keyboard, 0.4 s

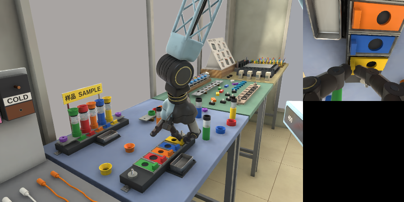R 97 367 696, 13 93 33, -82 -9 56, 1, tips 0 -15 175, 30 109 170, 0 10 177, -30 100 175. Base. Camera 426, -1 31 95, 100 4 0

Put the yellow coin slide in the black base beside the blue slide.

> f5 x1 thumb 0 -3 1 middle 0 3 2
